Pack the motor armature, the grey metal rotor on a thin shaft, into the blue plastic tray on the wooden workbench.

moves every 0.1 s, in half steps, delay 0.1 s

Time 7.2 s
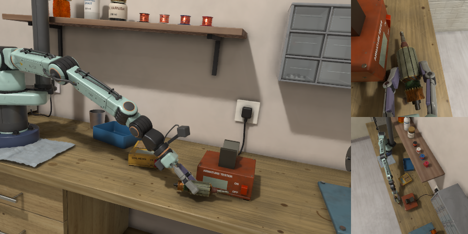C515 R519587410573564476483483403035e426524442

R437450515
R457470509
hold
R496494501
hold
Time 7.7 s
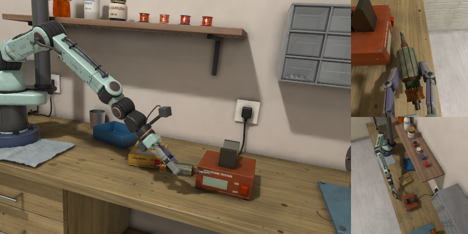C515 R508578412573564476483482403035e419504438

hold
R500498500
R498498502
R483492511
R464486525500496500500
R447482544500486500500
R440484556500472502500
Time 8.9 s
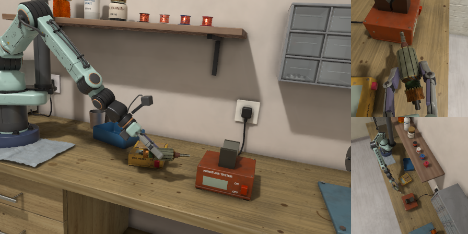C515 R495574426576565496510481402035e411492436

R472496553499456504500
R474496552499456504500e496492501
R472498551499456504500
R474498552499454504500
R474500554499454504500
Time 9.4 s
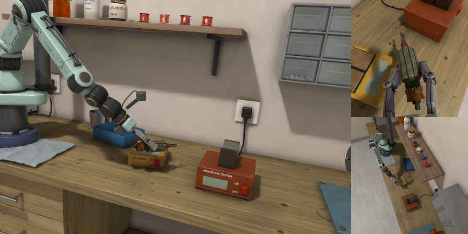C515 R489574438571567520543481412035e409490435

R476498554499456504500
R474500554499456504500
R476498554499456504500
R474498552499456504500
R476498552499456504500
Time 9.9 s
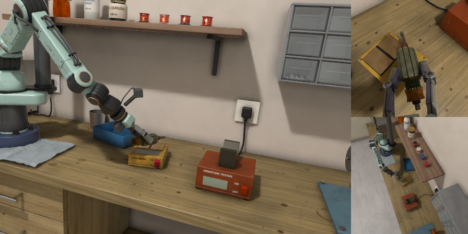C515 R483574450558570542571482432035e409490436

R474498552499456504500
R476498552499454504500
R474498554499454504500
R476498552499456504500
R474498552500456502500
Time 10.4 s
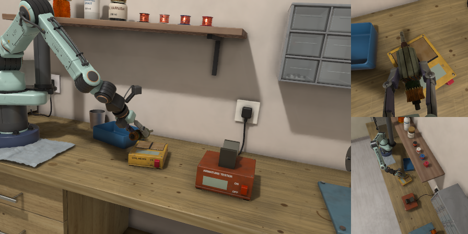C515 R477574461538572558591484461035e412491438

R474498552500456502500
R474500552499456504500
R474500554499456504500
R476498552499456504500
R476498552499456504500
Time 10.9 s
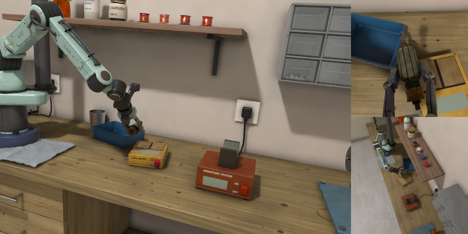C515 R472574473514573567599487493035e416492442

R474498552499456504500
R474498552499456504500
R474498552499456504500
R476498552499456504500
R474498552499456504500
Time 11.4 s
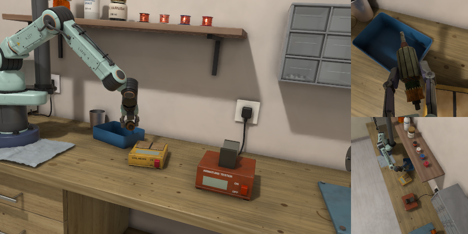C515 R466574485489574566596490527035e422494449

R473500556499456504500
R471500559499456504500
R472504561499466504500
R473508556500476502500
R479508538
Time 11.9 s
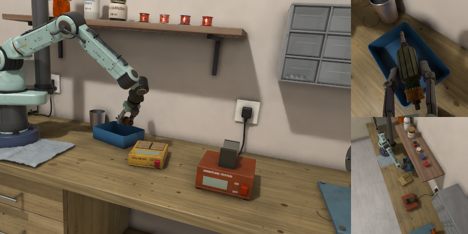C515 R460574497466574558582492557035e427496458

hold
hold
R502498500
hold
R500500500
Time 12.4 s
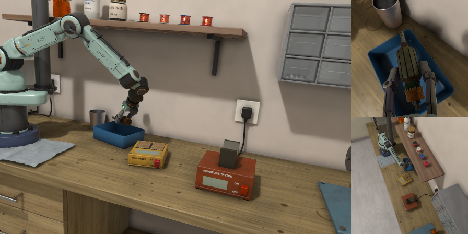C515 R458576502463574556579493561035e428495462

R498520500e508512510
R497546497
R497562495
R499562496
R500548498
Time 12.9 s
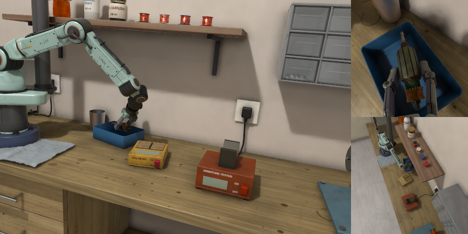C515 R457583502463574556579493561035e430499463

R500534500
R500520500
R500510500
R500504500
hold
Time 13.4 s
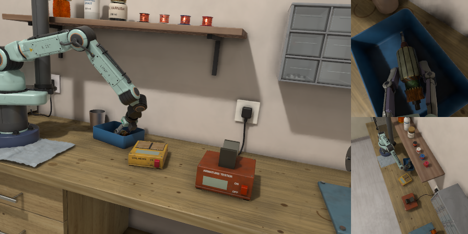C515 R457590502463574556579493561035e432505464

hold
R500502500498500500515
hold
hold
hold
R500490500
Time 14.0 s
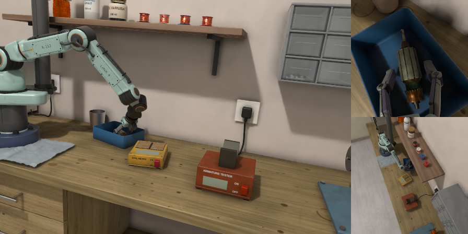C515 R457590502463574556579493561050e432505464

R500468500
R499438496500500500505
R497408487
R490394469502500500536
R480400440
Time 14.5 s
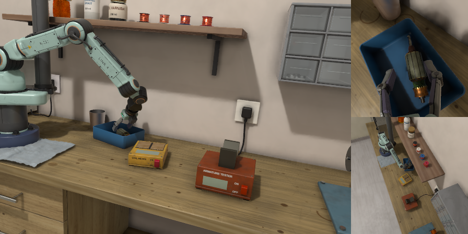C515 R457581501464574556579493561052e429498463

R474422423500500502528
R474446423
R478468440
R487484464
hold
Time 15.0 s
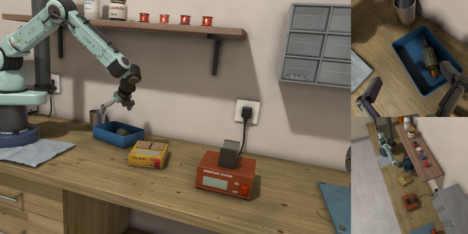C515 R452565487463574556579493561092e420487455

hold
hold
hold
hold
hold
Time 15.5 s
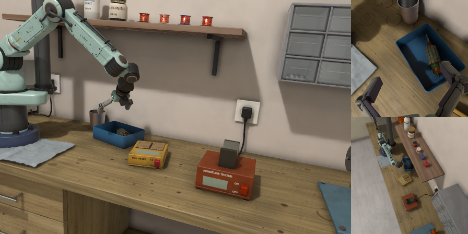C515 R452564485463574556579494561092e419486454

hold
hold
hold
hold
hold
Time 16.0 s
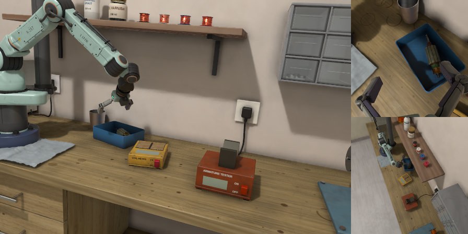C515 R452564485463574556579494561092e419486454

done
